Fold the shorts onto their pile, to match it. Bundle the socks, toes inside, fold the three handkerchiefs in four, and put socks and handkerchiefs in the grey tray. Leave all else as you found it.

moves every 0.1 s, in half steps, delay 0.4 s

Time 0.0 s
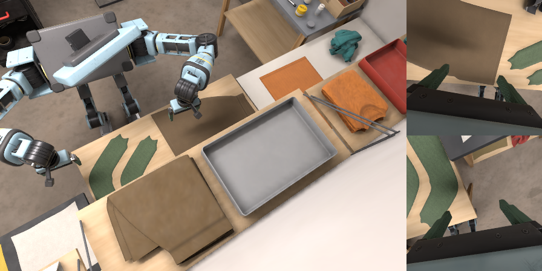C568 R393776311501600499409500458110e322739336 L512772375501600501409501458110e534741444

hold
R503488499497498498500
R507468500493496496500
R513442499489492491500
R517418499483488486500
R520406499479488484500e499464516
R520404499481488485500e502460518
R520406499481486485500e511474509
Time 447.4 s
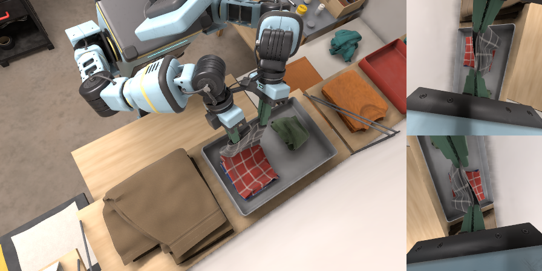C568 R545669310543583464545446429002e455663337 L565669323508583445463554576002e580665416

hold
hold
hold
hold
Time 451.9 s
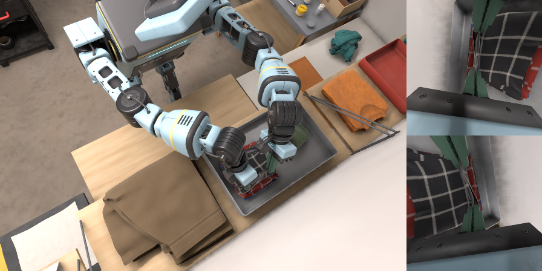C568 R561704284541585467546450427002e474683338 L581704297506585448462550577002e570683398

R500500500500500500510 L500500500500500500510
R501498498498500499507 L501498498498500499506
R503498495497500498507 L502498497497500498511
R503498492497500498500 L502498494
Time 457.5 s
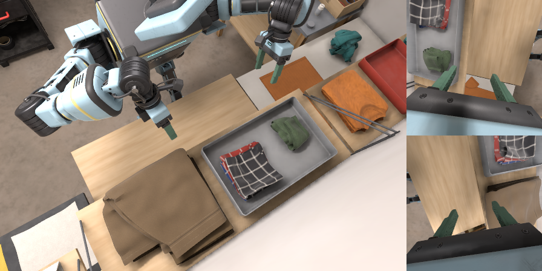C568 R497687324533592480550465421078e413675325 L577687375499592461458535584078e609678453

B496500500
L500500500 B484500500
B469500500
L493494510500500500500 B456500500
B449500500
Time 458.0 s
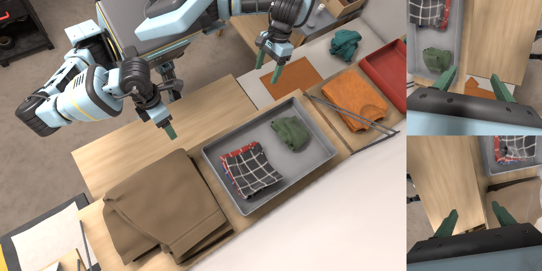C568 R497687324533592480550465421078e413675325 L577687375499592461458535584078e609678453

B449500500
B455500500
B467500500
B483500500
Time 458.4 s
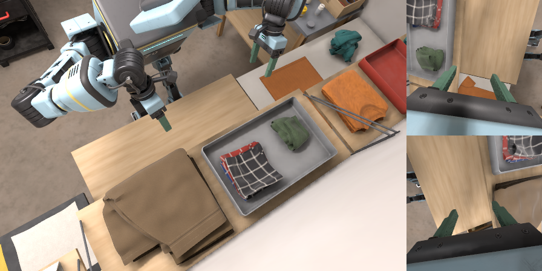C568 R491687334532593481550466421078e407675335 L571687384499592462458534584078e602678463

hold
hold
hold
hold
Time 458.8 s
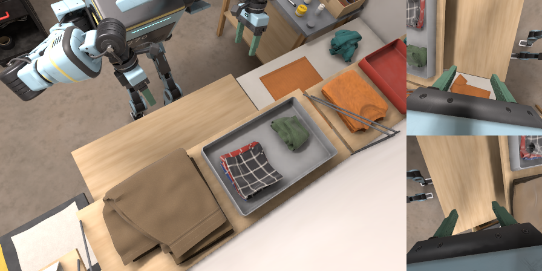C568 R479687352533592480550465421078e396675352 L560686402499592462458535584078e592678479

hold
hold
hold
hold
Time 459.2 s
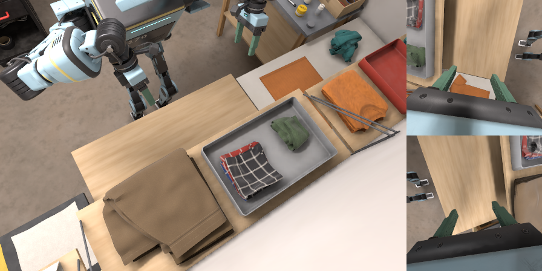C568 R480687351533593481550466421078e396675353 L560687401499593462458534584078e591678480

hold
hold
hold
hold
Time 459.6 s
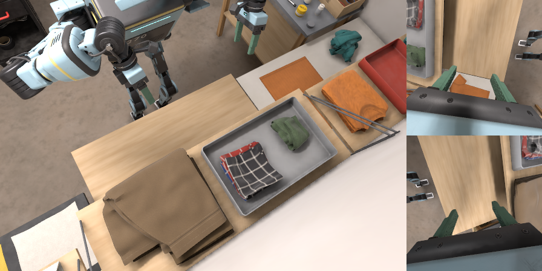C568 R480687352533592480550465421078e396675353 L560687402499592462458534584078e591678480

hold
hold
hold
hold
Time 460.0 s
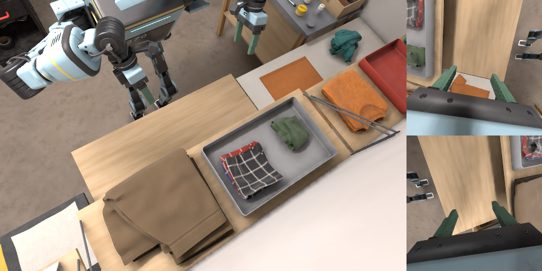C568 R480687352533592480550465421078e396675353 L560687402499592462458534584078e591678480

hold
hold
hold
hold
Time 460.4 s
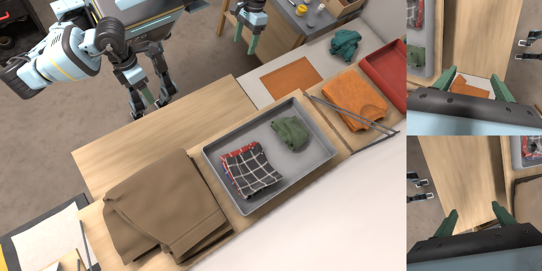C568 R480687352533592480550465421078e396675353 L560687402499592462458534584078e591678480

hold
hold
hold
hold
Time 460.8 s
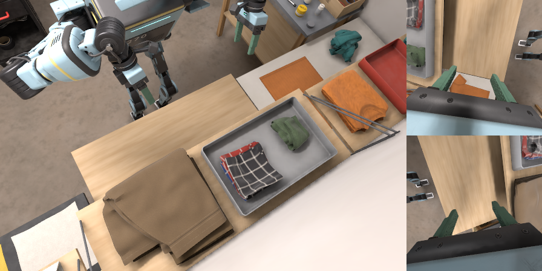C568 R480687352533592480550465421078e396675353 L560687402499592462458534584078e591678480

done
